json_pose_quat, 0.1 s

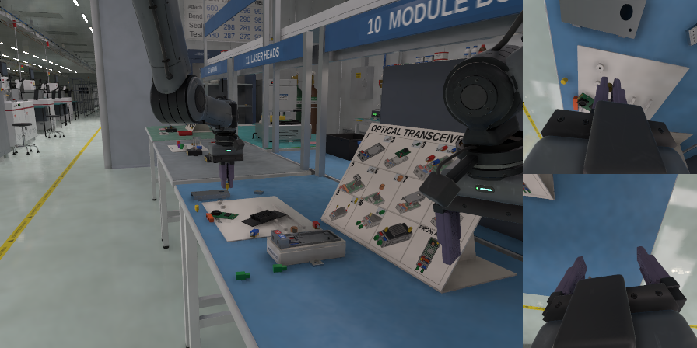R 258 -260 146, 26 -3 -97, 3 -100 4, 94. L 392 557 66, 0 0 -100, 95 -30 0, 10. Base. Camera -209 -427 341, 58 78 -21, 80 -60 0
{"right": {"position": [0.258, -0.260, 0.146], "rotation": [0.019, 0.991, 0.020, 0.130], "gripper": 0.094}, "left": {"position": [0.392, 0.557, 0.066], "rotation": [0.003, 0.807, 0.591, 0.000], "gripper": 0.010}, "base": [0.000, 0.000, 0.000]}

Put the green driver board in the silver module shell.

{"left": {"position": [0.377, 0.571, 0.052], "rotation": [0.001, 0.806, 0.591, 0.000], "gripper": 0.000}}
